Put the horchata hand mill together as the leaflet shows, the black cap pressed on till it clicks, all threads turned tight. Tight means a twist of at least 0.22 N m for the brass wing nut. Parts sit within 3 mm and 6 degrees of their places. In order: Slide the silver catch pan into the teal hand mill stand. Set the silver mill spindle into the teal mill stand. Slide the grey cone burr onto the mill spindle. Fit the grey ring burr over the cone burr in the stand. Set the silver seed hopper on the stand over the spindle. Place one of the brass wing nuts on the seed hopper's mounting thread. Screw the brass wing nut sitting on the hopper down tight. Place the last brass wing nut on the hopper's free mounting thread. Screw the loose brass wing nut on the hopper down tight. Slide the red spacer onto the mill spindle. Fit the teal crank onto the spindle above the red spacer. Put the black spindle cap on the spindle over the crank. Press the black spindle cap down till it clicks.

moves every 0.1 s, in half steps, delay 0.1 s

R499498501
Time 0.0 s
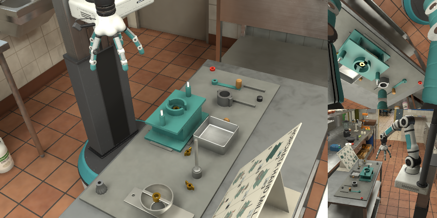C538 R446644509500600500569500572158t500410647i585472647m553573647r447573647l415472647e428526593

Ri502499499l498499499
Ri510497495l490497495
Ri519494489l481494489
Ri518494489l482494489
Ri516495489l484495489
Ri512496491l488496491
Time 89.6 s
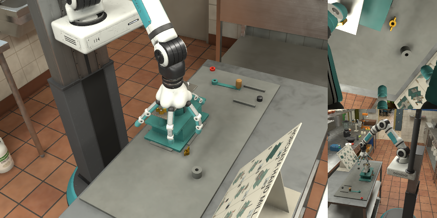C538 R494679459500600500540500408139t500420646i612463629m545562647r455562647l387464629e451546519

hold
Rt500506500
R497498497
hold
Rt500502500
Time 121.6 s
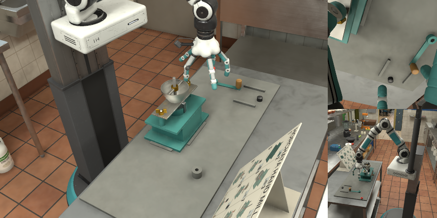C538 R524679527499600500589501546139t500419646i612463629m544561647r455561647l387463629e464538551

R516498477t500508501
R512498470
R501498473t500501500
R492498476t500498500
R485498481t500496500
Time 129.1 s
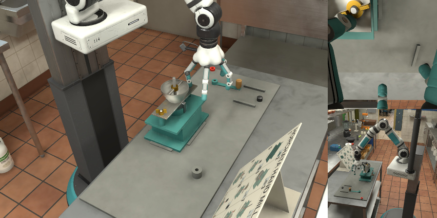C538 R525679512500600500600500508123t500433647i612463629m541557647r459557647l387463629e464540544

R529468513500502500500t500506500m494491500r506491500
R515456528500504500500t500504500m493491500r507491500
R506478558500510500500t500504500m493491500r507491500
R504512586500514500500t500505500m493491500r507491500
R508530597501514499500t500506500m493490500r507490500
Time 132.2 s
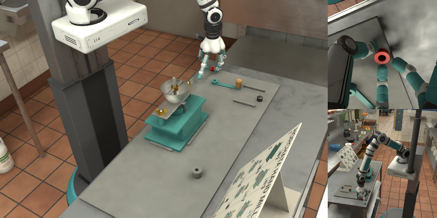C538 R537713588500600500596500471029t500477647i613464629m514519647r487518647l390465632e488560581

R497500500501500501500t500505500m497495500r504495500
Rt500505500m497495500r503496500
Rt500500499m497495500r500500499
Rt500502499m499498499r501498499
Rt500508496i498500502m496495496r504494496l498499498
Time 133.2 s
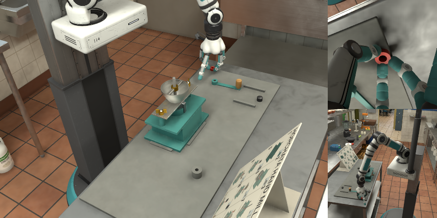C538 R537713588500600500596500471017t500483646i607465634m510515647r491513647l394466635e488561581

R491452486i494502505l504501503
R485436472i494502504
R477426454
R471422440
R471420434i496501502r509488492l501500501
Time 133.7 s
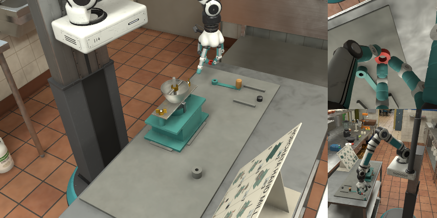C538 R534700582500600500596500471017t500483647i599468641m510514646r491512647l399467640e481550576

R468422435i495501503
R468424435
R468424435i496501502
R468424432
R467428430
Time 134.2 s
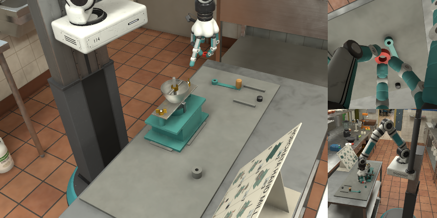C538 R526678564500600501596500471017t500483647i593469643m510514646r491512647l401467640e463535567

R465432426i498501501
R462436423
R459444421500502500500
R458452417
R456462412
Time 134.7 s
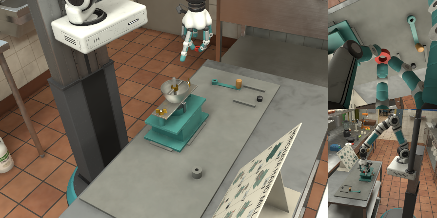C538 R517660543500600501596500470017t500483647i591471645m510514646r491512647l401467640e446527561

R455470411
R454478408
R453482407
R452486405497500500500
R453490407
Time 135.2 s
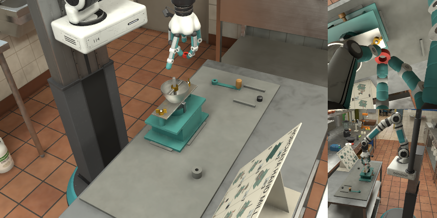C538 R505653518500600502595500470017t500483647i590471645m510514646r491512647l401467640e437525557

R456492415
R464494428
R473496450
R481498471
R491498486
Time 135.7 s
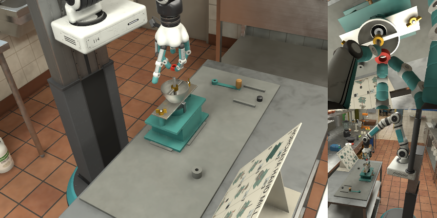C538 R495651497500600501595500470017t500483647i590471645m510514646r491512647l401467640e436525551

hold
hold
hold
hold
R497506500
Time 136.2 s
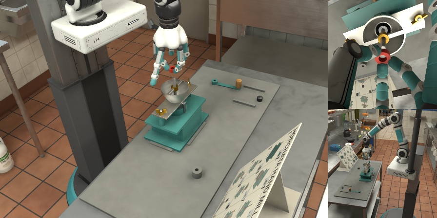C538 R494651495500600500595500470017t500483647i590471645m510514646r491512647l401467640e436525550

R499514501499500501500
R500522500
R501526499499500501500
R500522500
R497516500497500500500
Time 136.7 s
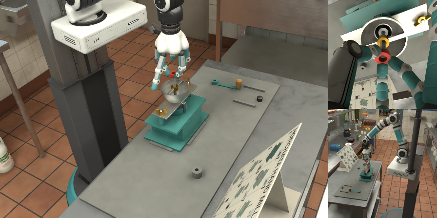C538 R495657495499600500595501470017t500483647i590471645m510514646r491512647l401467640e438527548

R496512502
R496510502i499500500m492489493r509487491
hold
hold
hold
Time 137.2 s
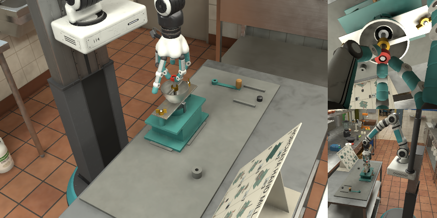C538 R494659495499600498595501470017t500483647i589471645m510514646r491512647l401467640e440528547

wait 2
R497514500t500508496m496494497r505493496
R497530500t500501500m500499500r500499500
R497530500t500499500m500501500r500501500
R497520500m500501500r500501500
R496512502t500500499m500501499r500501499
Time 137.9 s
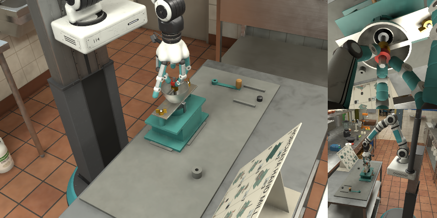C538 R495664495499600498595501470020t500481648i589471645m511515647r490513647l401467640e443529544

Rt500499499m501501499r499501499
R497500500t500495499i501500499m503504499r497504499l499500499
Rt500491500i512496493m505506500r494508500l493498495
Rt500490500i516495490m506508500r493509500l490497492
R497496500t500490500i516495490m507508500r493509500
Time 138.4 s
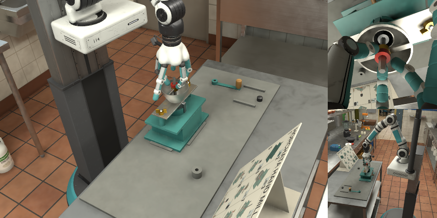C538 R494666495499600498595501470029t500476646i592470643m513519646r488517646l399467639e444530544

R497488500t500494500i510497493m504505500l493498494
R497474500i508498494l493498494
R499450504i506498495
R503434514501502499500l497499497
R517454546501508499500
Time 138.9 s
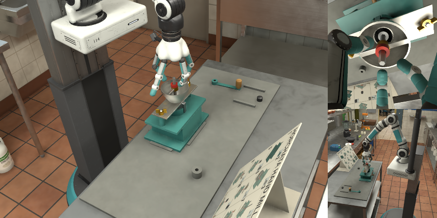C538 R495660495499600498595501470049t500467647i610464631m519526646r481526646l389464631e440528547

R532488580500512500500
R541508593500512500500l498499498
R543514595501514499500
R544522593503514497500
R545528589503512497500l499500499
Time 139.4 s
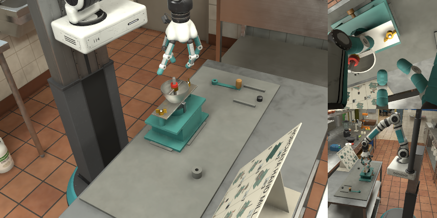C538 R504657516499600498592500460049t500467647i612464630m519526646r481526646l388463630e439525555

R545540581503510500500
R546552573501508499500
R546562568
R546568565501502499500
R544572561
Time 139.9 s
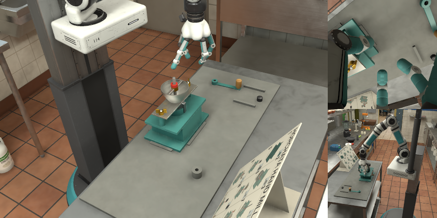C538 R517669538500600499588500453049t500467647i612464630m519526646r481526646l387463629e453530558

R543572559
R542574558
R541574555
R538566550
R533556544
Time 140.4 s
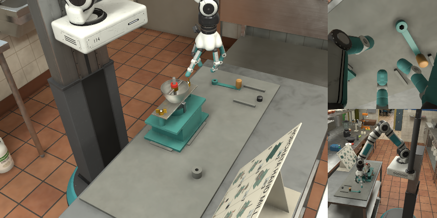C538 R530690554499600499588500452049t500467647i612463630m519526646r481526646l387463629e473543562

R521540530501502499500
R511522518
R503508508
hold
hold
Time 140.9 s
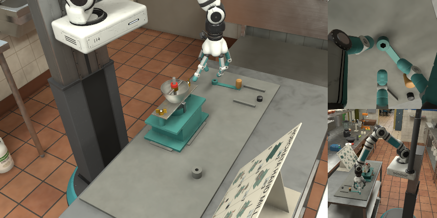C538 R536700562499600500587500451049t500467647i612463630m519526646r481526646l387463629e482551565

R497508500t500502500m499499500r501499500
R499522499t500505500m498497500r503497500
R499538499
R499546499500498497500t500505500m497497500r502497500
R497540497t500505500m497497500r502496500
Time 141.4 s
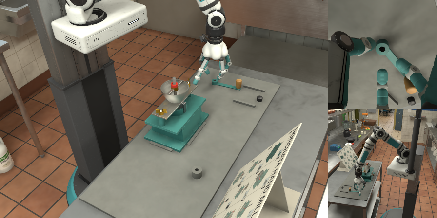C538 R536705562500600500587500451043t500471647i612463630m518524646r483524646l387463629e485554565

R499528499t500505500m498497500r502496500
R497512500t500505500m498496500r503497500
R497502500t500505500m498496500r503497500
Rt500505500m497496500r503497500
Rt500505500m497496500r502496500
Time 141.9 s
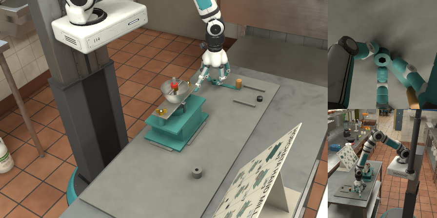C538 R536712561501600500588499452031t500478647i612463630m514519646r486520646l387463629e488559565

Rt500505500m497496500r503496500
Rt500501500m499498500r503496500
Rt500506497m497496498r503496498l501500501
Rt500516490i497501503m491489492r509489492l504501504
Rt500525483i494502505m486482486r513483486l506502505
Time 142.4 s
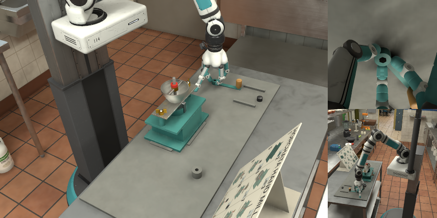C538 R536712561501600500588499452024t500482647i612463630m513516647r488516647l387463629e488559565

R497496500t500525482i494502505m484481484r515482485l507502506
R497484500t500523484i494502505l506502505
R496470499i494502505m484483486r516484486l506502505
R493446493500504500500i494502505l506502505
R487424482500510500500t500521486i494502504m483483485r517483486l506502504
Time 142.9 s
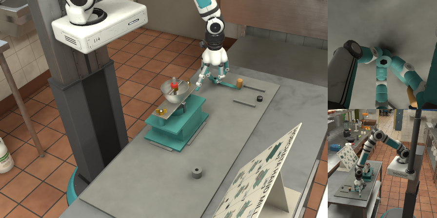C538 R536709561501600500588499452019t500486644i605466636m513515646r487515646l395466636e486557565

R476414464500522500500i497501502l503501502
R464414447499532501500
R460414441499536501500i497501502m482483485r518484485l503501502
R458414439497538500500
R458416439497538500500
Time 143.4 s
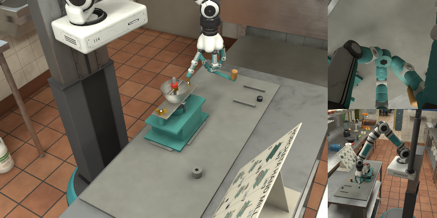C538 R529687551500600500575500434019t500486644i599468640m513515646r487515646l401468640e471541560

R457416441496540502500
R457416438496544502500t500520487m481483485r519484485
R457418438496550502500
R457420438496558502500m480484484
R455422434494566500500
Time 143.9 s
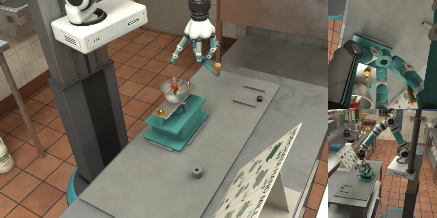C538 R518664534499600497541498409019t500486644i597469642m513515646r488515646l404468642e451529558

R451436427493572499500
R446454420493576499500t500519487m479484484r520485484
R443472411494568500500
R443486409496558499500
R448496418496546499500
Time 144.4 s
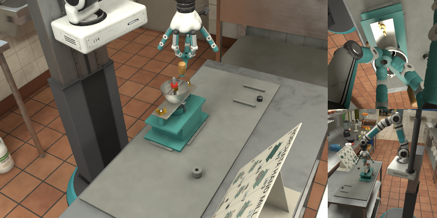C538 R505649512497600494476494403020t500487644i596469642m513515646r487515646l404468642e437525557

R455500431494534500500t500519488m478484483r521485484
R469502452494522500500
R481502471497514500500
R490500488t500518488r522485483
R494498497
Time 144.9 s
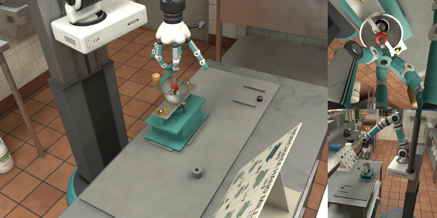C538 R495650496496600493448492415020t500487644i596469642m513515646r487515646l404468642e436525552

R496498502497500500500m477484482r523485483
hold
hold
R500506500500500500500t500517489m476484481
R500516503
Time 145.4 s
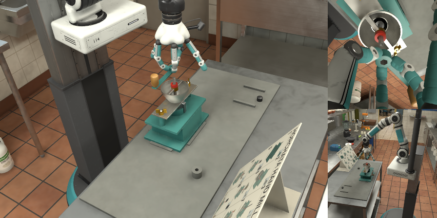C538 R494650495496600492448491415020t500487644i596469642m513515646r487515646l404468642e436525552

R500524503501502499500m475484481r524485482
R500528503501504499500
R499524501
R497516503
R496510502t500516490m474484480r525485481
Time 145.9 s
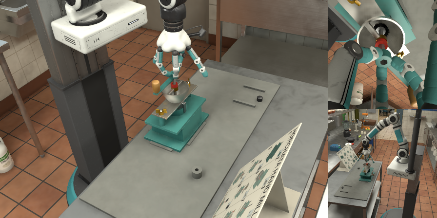C538 R495657496496600494446492416020t500487644i596469642m513515646r487515646l404468642e439527549

R496512502
hold
R496512502501500501500
hold
Rt500515491m473484480r526485481
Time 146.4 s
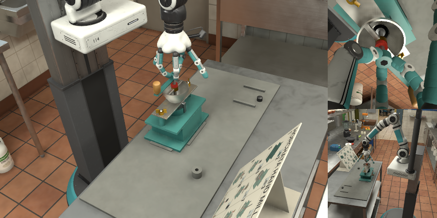C538 R495657496496600493446492416020t500487644i596469642m513516646r487516645l404468642e440527549

R494508500
R494500500
R496492502t500514492r527485481
R497490500m472483479
R497488500
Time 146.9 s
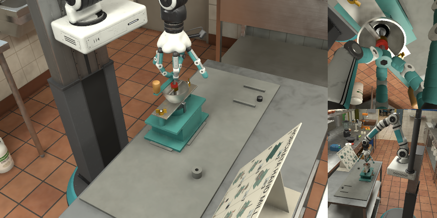C538 R495657496495600494446492416020t500486645i596469642m513516646r487515645l404468642e440527549

Rm471483478r528485480
hold
hold
R494500500500498500500t500514492m471484479
R492504500500496500500
